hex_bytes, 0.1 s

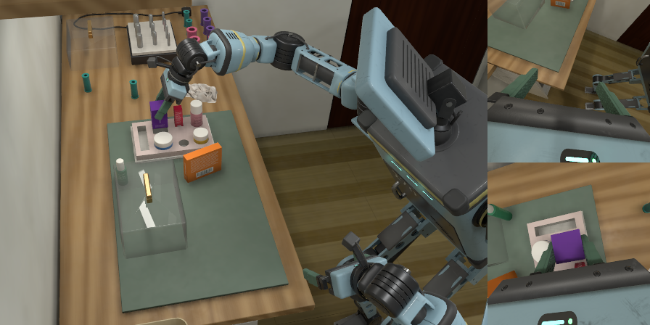R -208 1046 1291, -49 86 -12, -23 0 97, 45. L 229 949 677, -30 66 69, 92 2 38, 110. Base. Camera 1155, 3 70 72, 100 -4 0

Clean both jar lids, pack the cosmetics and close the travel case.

7F980080C8008008009CC800800800800800800000800800800
